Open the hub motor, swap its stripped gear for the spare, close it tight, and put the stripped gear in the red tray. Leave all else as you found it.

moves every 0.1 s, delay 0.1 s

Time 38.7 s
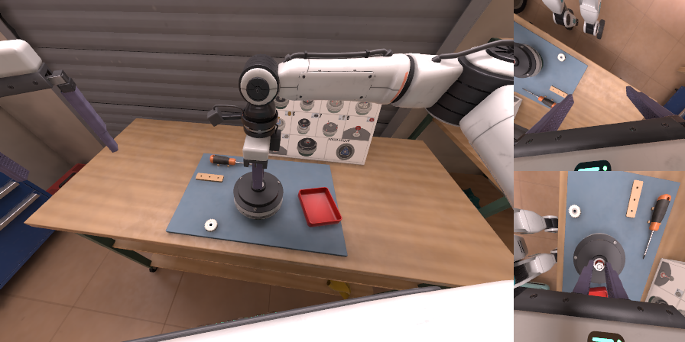C549 R500594322500600501523499597028e574524309 L412557305500600500415500447128e372514247 E492549

R500500500499556500500
R500500500500557500500e501494499
R500500500500557500500
R500500500500557500500
R500500500500557501500e500494499
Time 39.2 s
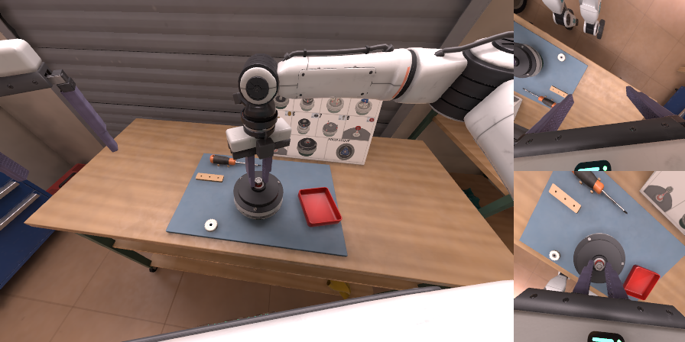C549 R500594322500600500597500525028e574522308 L412557305500600500415500447128e372514247 E492549

R500500500500556501500
R500500500500556500500
R500500500500557500500e499494499
R500500500500557500500
R500500500500552501472
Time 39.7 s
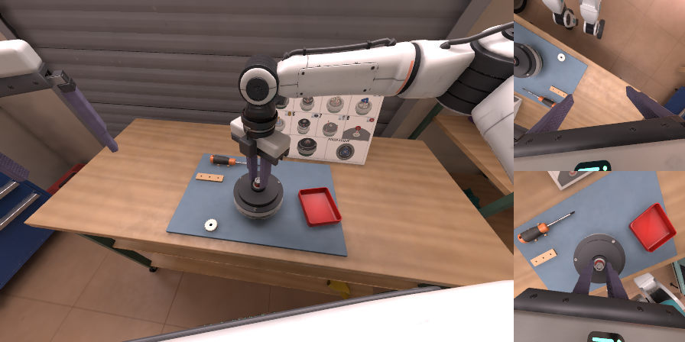C549 R500594322500600501567500425028e574519308 L412557305500600500415500447128e372514247 E492549

R500500500500532501500
R500500500500511500500
hold
hold
hold
hold
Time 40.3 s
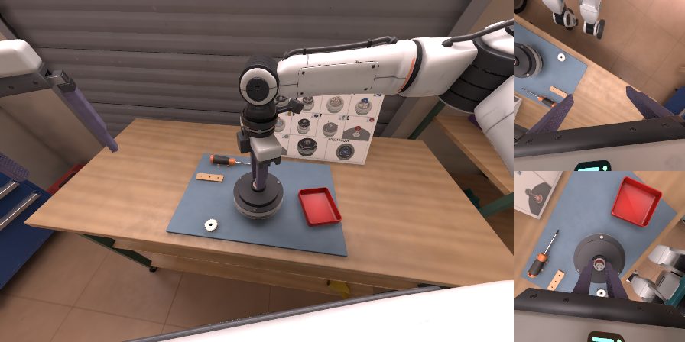C549 R500594322500600501533501405028e573518308 L412557305500600500415500447128e372514247 E492549

hold
hold
hold
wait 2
R500500500500476500500e500499500
R500500500500452500500
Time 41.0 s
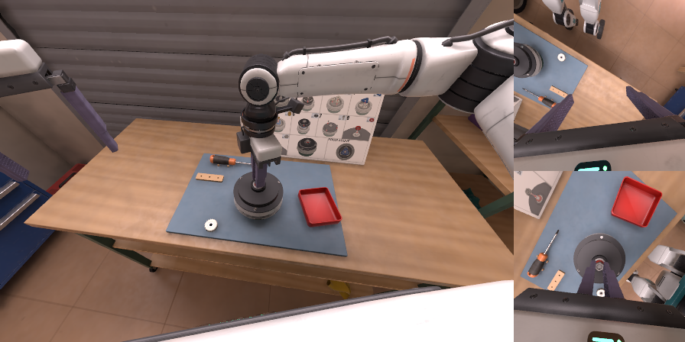C549 R500594322500600501538501407018e573518308 L412557305500600500415500447128e372514247 E492549

R500500500500444500500
R500500500500444500500e500506501
R500500500500443500500
R500500500500443500500
R500500500500444500500e499504501
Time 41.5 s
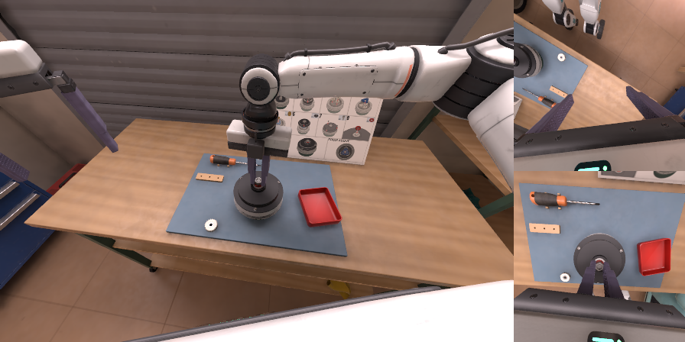C549 R500594322499600500599501489018e574521308 L412557305500600500415500447128e372514247 E492549

R500500500500443500500
R500500500500443500500
R500500500501443500500e500501500
R500500500501443500500
R500500500500444500500
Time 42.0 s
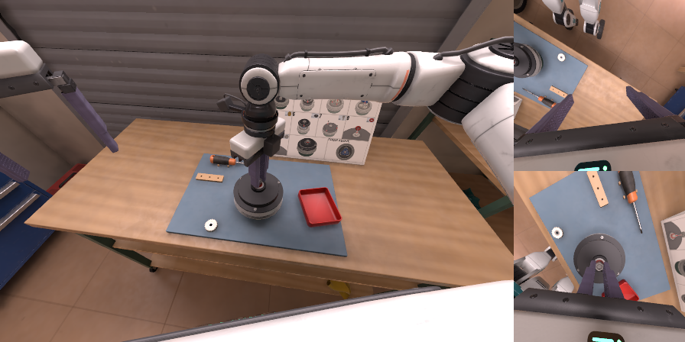C549 R500594322500600500556500583018e574523308 L412557305500600500415500447128e372514247 E492549

R500500500500444500500
R500500500501443500500e501502500
R500500500501443500500
R500500500501443500500
R500500500501443500500e501501500
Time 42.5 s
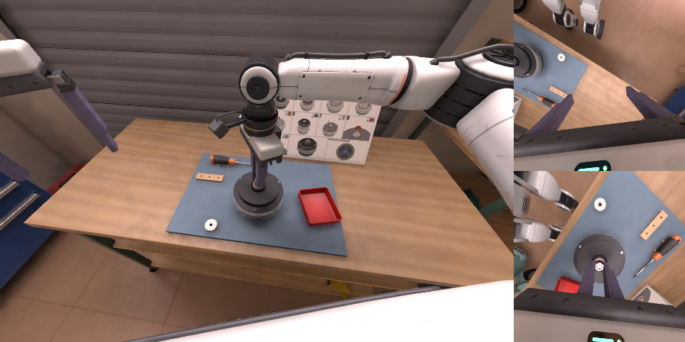C549 R500594322500600500452500588018e574525309 L412557305500600500415500447128e372514247 E492549

R500500500501443500500
R500500500501443500500
R500500500500444500500
R500500500500444500500e500501500
R500500500500443500500
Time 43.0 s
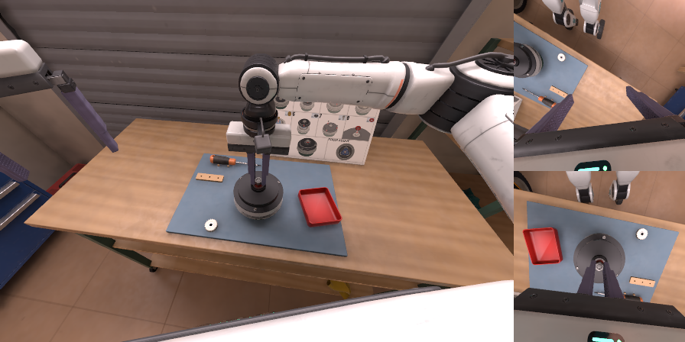C549 R500594322500600500400500499018e574528309 L412557305500600500415500447128e372514247 E492549

R500500500500443500500
R500500500501447500510
R500500500500467500500e500499500
R500500500500489500500
hold
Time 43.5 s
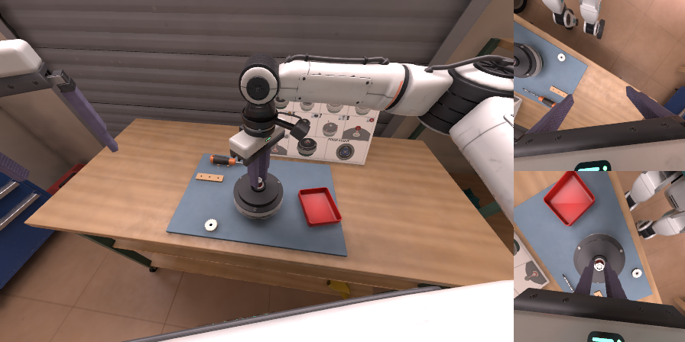C549 R500594322500600500434500424028e574529309 L412557305500600500415500447128e372514247 E492549

hold
hold
R500500500500524500500
R500500500500549500500
R500500500500556500500e499498500
R500500500500557500500
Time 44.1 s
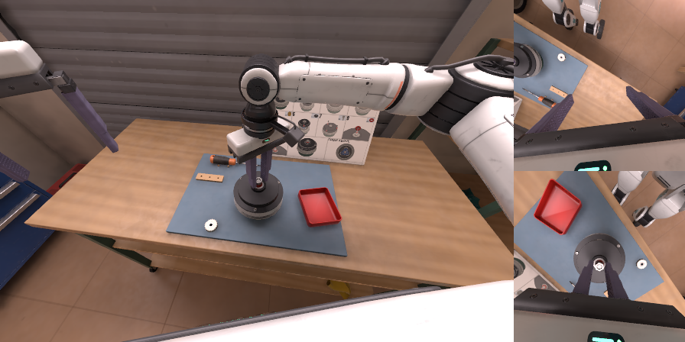C549 R500594322500600501412500453028e574528309 L412557305500600500415500447128e372514247 E492549

R500500500500557500500e499496500
R500500500500557500500
R500500500500557500500e501494499
R500500500500556500500
R500499500500556500500
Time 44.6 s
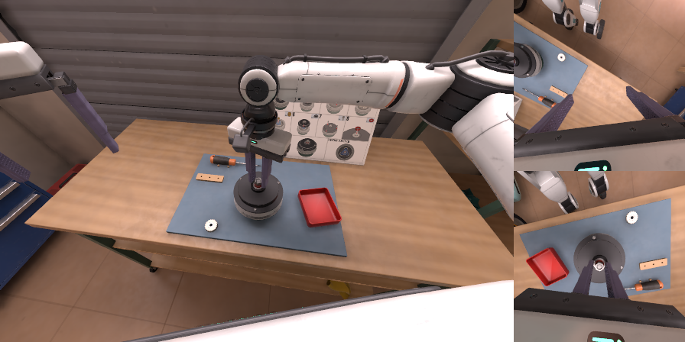C549 R500594322500600501418500557028e574526309 L412557305500600500415500447128e371514247 E492549

R500499500500557501500
R500500500500557501500e502495499
R500501500499557500500 L500500500
R500500499499556500500
R500500499500556500500
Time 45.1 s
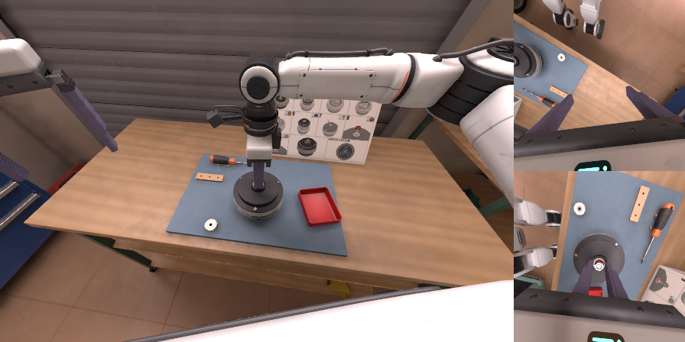C549 R500594322500600500512500599028e574524309 L412557305500600500415500447128e372514247 E492549

R500500500500557500500e501493499
R500500500499557500500
R500500500500557500500
R500500500500557500500e500495499
R500500500500556501500
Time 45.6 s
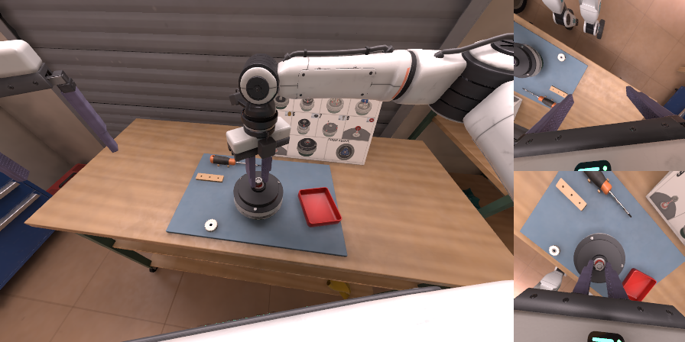C549 R500594322500600500594500535028e574522308 L412557305500600500415500447128e372514247 E492549

R500500500500556501500
R500500500499557500500e499493499
R500500500499557500500
R500500500500557500500
R500500500500553500472
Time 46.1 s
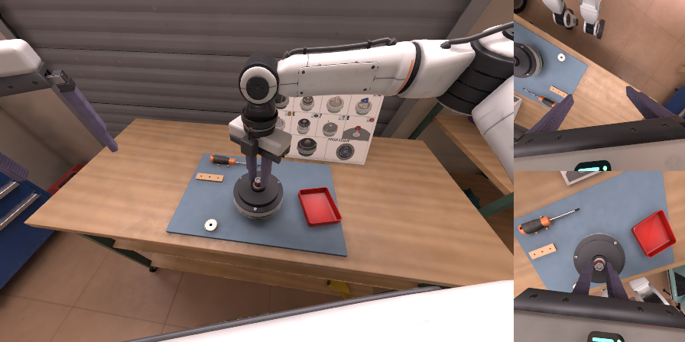C549 R500594322500600500574500433028e574519308 L412557305500600500415500447128e372514247 E492549

R500500500500532500500
R500500500500511500500
hold
hold
hold
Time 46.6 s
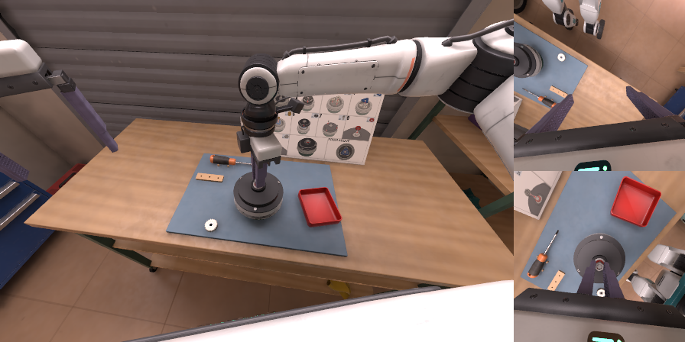C549 R500594322500600500532500405018e573518308 L412557305500600500415500447128e372514247 E492549

hold
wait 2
R500500500500477500500e500500500
R500499500500454500500
R500500500500447500500
R500500500500446500500e501505501
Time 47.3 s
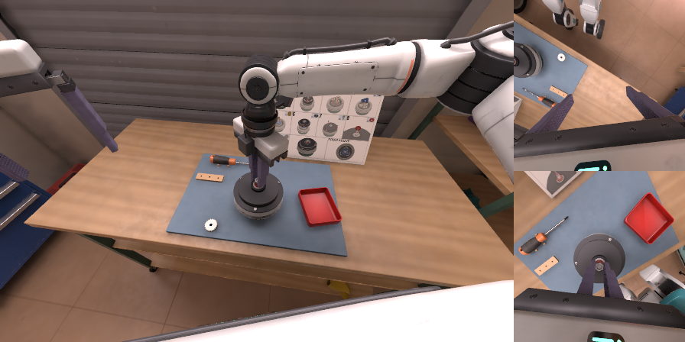C549 R500594322500600500570500429018e574519308 L412557305500600500415500447128e372514247 E492549

R500500500500446500500
R500500500500447500500
R500500500500447500500e501503500
R500500500500446500500
R500500500500446500500
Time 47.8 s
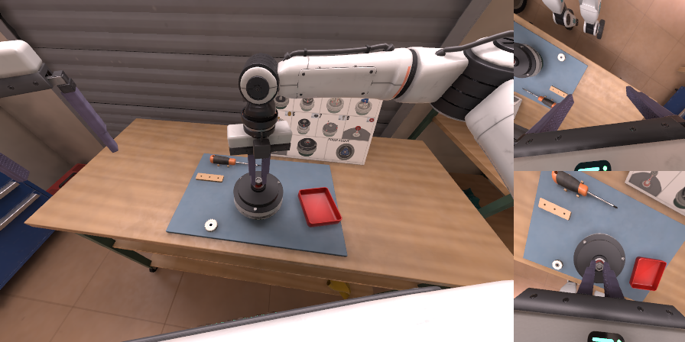C549 R500594322500600500597500524018e574522308 L412557305500600500415500447128e372514247 E492549

R500499500500447500500e502502500
R500500500500447500500
R500500500500446500500
R500500500500446500500
R500500500500446500500e501501500
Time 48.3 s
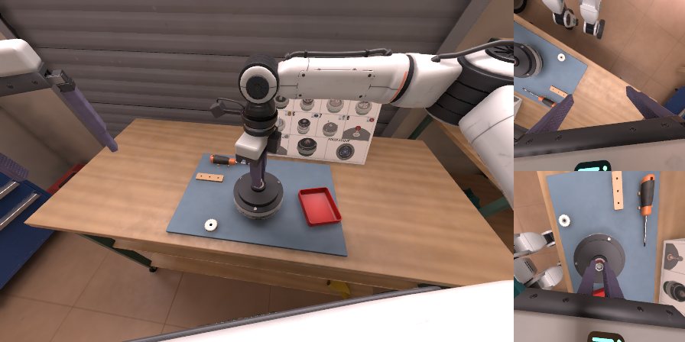C549 R500594322500600500530500596018e574524309 L412557305500600500415500447128e372514247 E492549

R500500500500446500500
R500500500501447500500
R500500500501447500500
R500500500500446500500e500501500
R500500500500446500500
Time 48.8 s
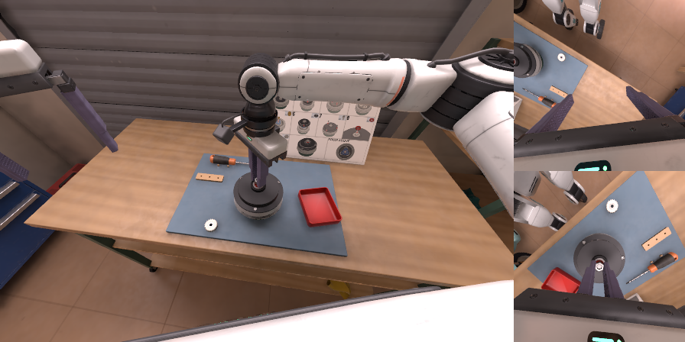C549 R500594322500600500433500575018e574526309 L412557305500600500415500447128e372514247 E492549

R500500500500446500500
R500500500500446500500e501502500
R500500500500447500500
R500500500500447500500
R500499500500450500500
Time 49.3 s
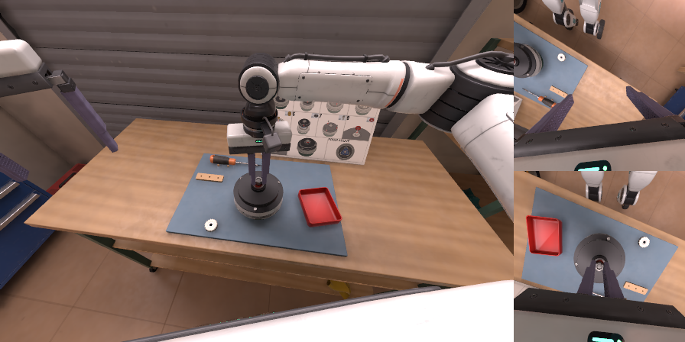C549 R500594322500600500402500481018e574527309 L412557305500600500415500447128e372514247 E492549

R500498500500469500500e500499500
R500498500
R500498500
hold
hold
hold
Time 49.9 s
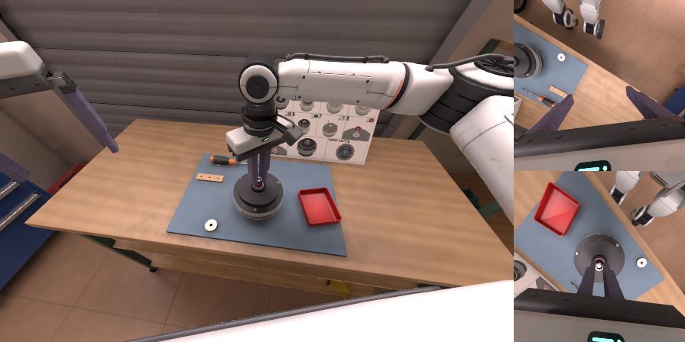C549 R500593322500600500416500446018e574528309 L412557305500600500415500447128e371515247 E492549

R509490504501504500500
R521482509500509500500
R538485516500515500500
R551493521500520500500e539498487
R555498524500522500500e543499483
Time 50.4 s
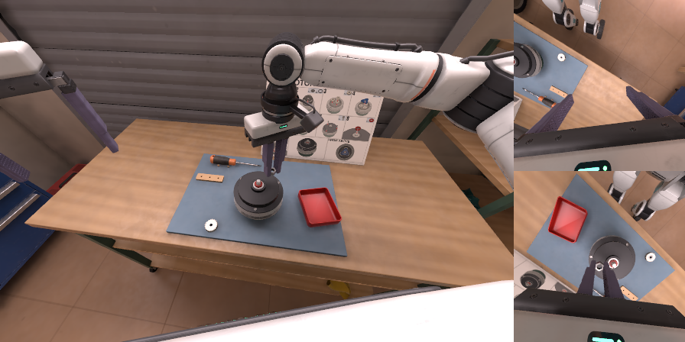C549 R512588327500600501408500462018e582526307 L412557305500600500415500447128e372514247 E492549

R556500525500522500500e537502483
R555506524500522500500e534504482
R553514523500523499500e529506483
R548526521500523499500
R541538517500522500500
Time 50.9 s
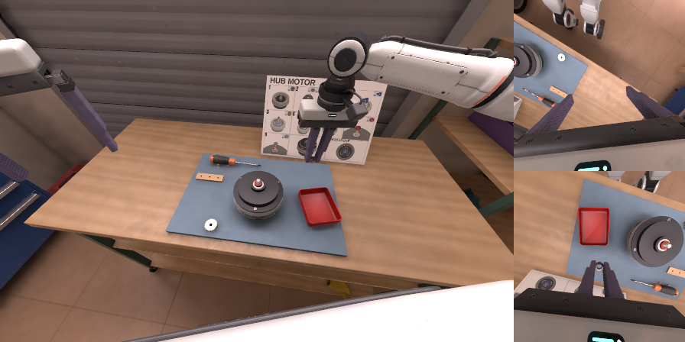C549 R545594341500600500400500509018e605529296 L412557305500600500415500447128e372514247 E492549

R530548513500522500500
R519553509500521499500
R509550505501518499500
R503540502501514500500e499513500
R501525501501508500500e499507500
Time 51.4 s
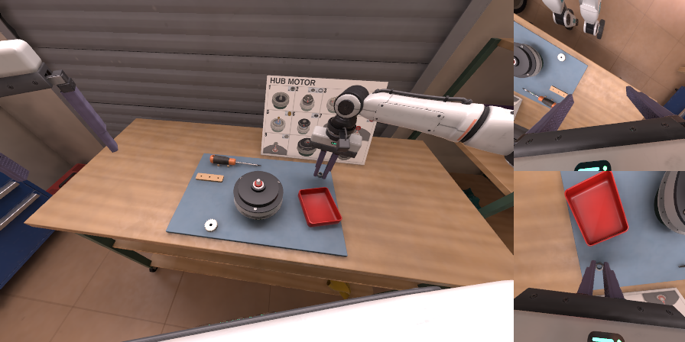C549 R555618345500600500409500542018e608538294 L412557305500600500415500447128e372514247 E492549

R500512500e500502500
Re500501500
hold
R500501500
hold
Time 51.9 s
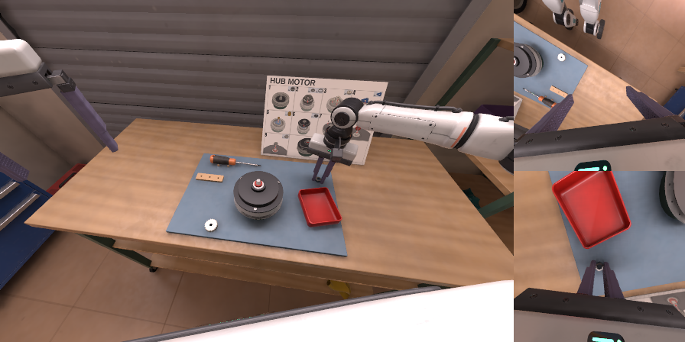C549 R555623346500600500411500546018e607540294 L412557305500600500415500447128e372514247 E492549

R500501500500499500513
hold
hold
hold
hold
hold
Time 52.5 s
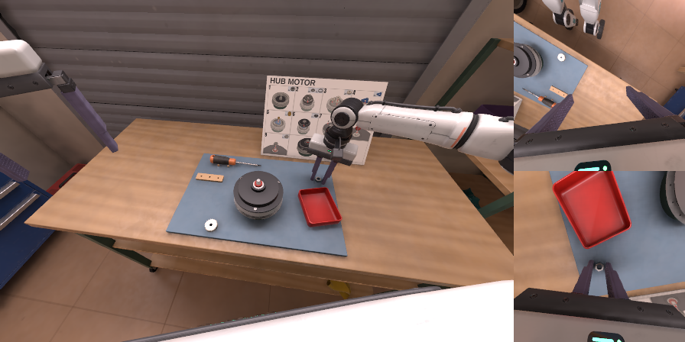C549 R555623346500600500411500546031e607540294 L412557305500600500415500447128e372514247 E492549

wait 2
R500485500500503500500
R499468500500507500503
R494454498500513500500
R488447494499519500500
R477448489499523500500e493478505
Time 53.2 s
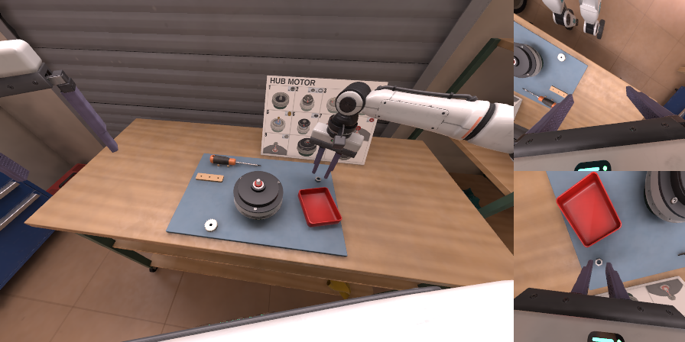C549 R554610345500600501417500555031e608536293 L412557305500600500415500447128e372514247 E492549

R466455485500523500503e487478509
R457467481499523500500e479485514
R449479478499523500500e472488517
R445491477499523500500e467490518
R445497476499524500500
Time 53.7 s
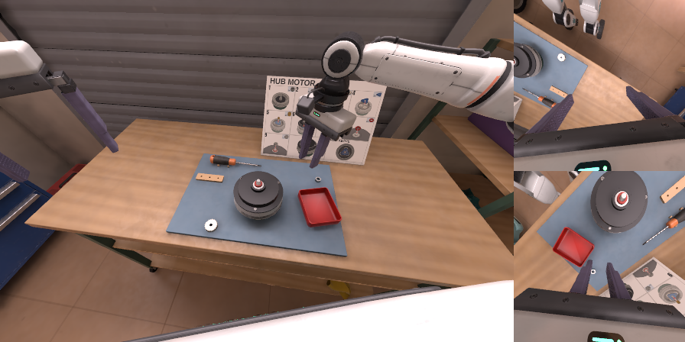C549 R533589336500600501448499586034e599526299 L412557305500600500415500447128e371514247 E492549

R444500476500524500500
R446503476500523501500
R455506480500519501500
R467507486500514501500
R482505493499508501500
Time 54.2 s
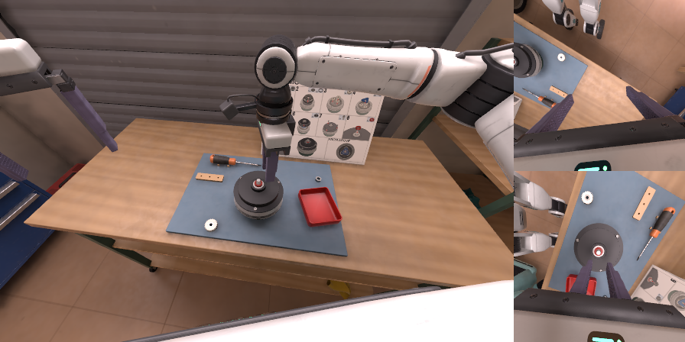C549 R505589324501600501488499599034e578524308 L412557305500600500415500447128e372514247 E492549

R495502498
hold
hold
hold
hold
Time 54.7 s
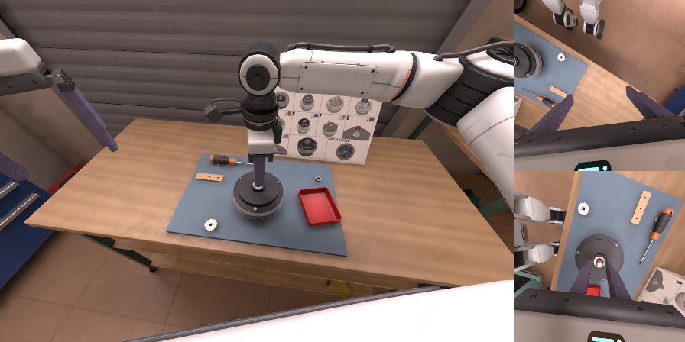C549 R500590322500600500495500600034e574525309 L412557305500600500415500447128e372514247 E492549

hold
R500510500
R500518500e499506501
R500516501501500500500e499505501
R500510500e501502500
hold
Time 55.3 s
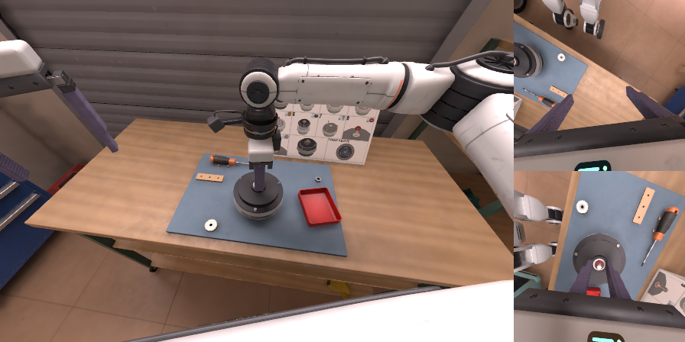C549 R500597322500600500495500600034e574528309 L412557305500600500415500447128e371515247 E492549

R500502500
hold
hold
R500501500
R500500500500500500497
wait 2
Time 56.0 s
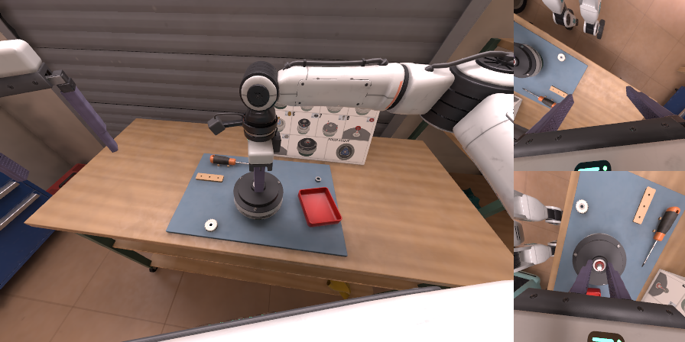C549 R500597322500600500495500600034e574527309 L412557305500600500415500447128e372514247 E492549

R500499500500500500497
hold
R500500501500500500497
hold
R500500500500500500497
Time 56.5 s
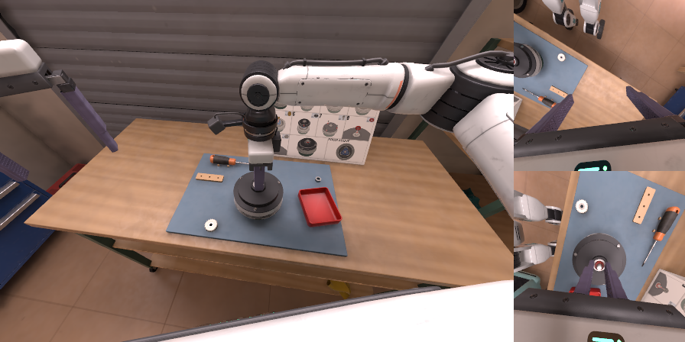C549 R500597322500600500495500600025e574527309 L412557305500600500415500447128e372514247 E492549

hold
R500500500500500500497
hold
R500500500500500500497
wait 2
R500487500500500500497
R502475497
R515477486
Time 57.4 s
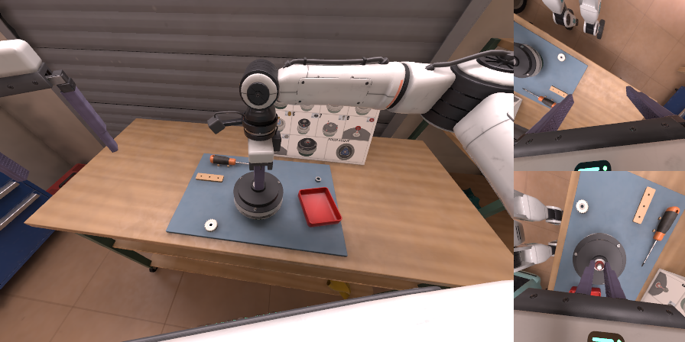C549 R500594322500600500495500600022e574526309 L412557305500600500415500447128e372514247 E492549

R530486473
R539497466
R540510465
R533528470e532512487
R525544478e523517490
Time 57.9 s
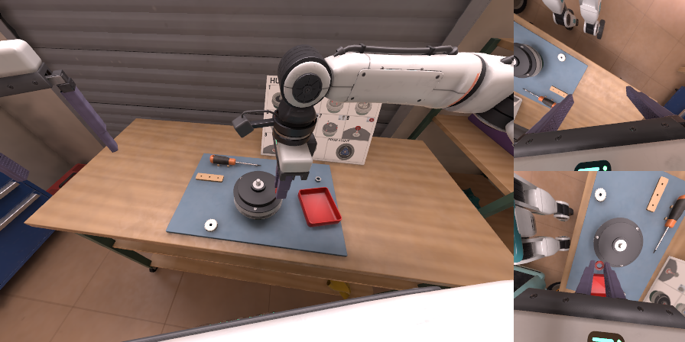C549 R517591307499600501495499600022e594526302 L412557305500600500415500447128e371514247 E492549

R516553486
R509555492
R504548495
R501537498
R500523500
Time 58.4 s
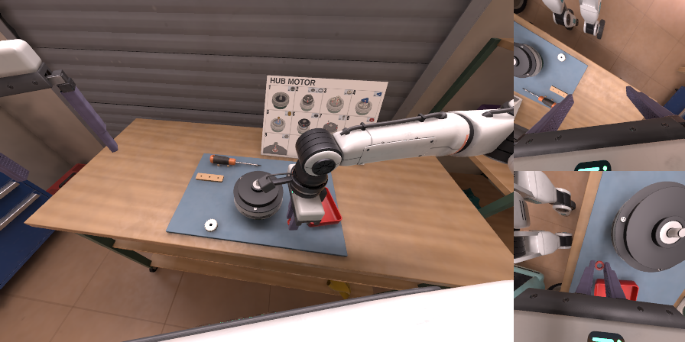C549 R524616301500600500495500600022e598537300 L412557305500600500415500447128e372514247 E492549

R500511500
R500503500
hold
hold
R500501500500500500511
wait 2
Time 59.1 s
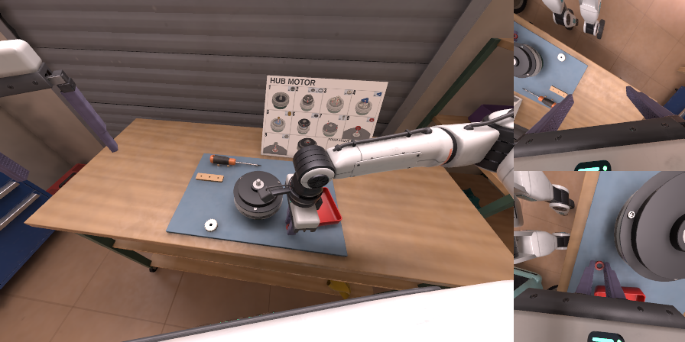C549 R524623301500600500495500600022e597541300 L412557305500600500415500447128e372514247 E492549

hold
hold
hold
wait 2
R500486500
R500470501500501500497
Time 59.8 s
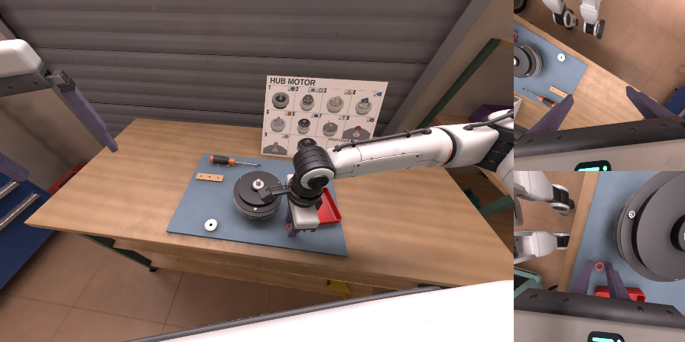C549 R524622301500600500495500600033e597541300 L412557305500600500415500447128e372514247 E492549

R498457503501502500500e501476501
R496450506502502500500e497472501
R491448514502503499500e491472504
R486452522502503499497
R479462532502503500500
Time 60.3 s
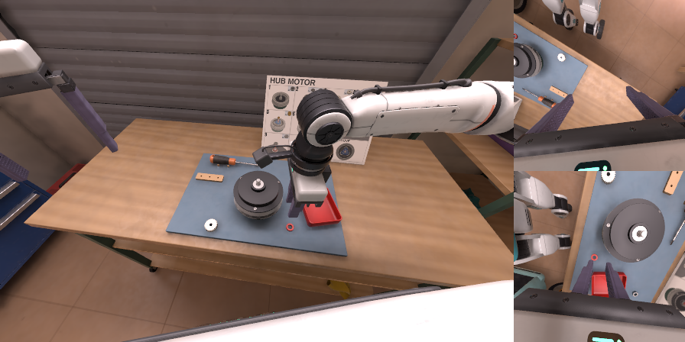C549 R521597305500600504500496600027e597528301 L412557305500600500415500447128e372514247 E492549

R474475540502503500497
R470487546502503499500
R469496549503503499497e463496512
R468500549503503500500e462498510
R468501549504502501500e462500508
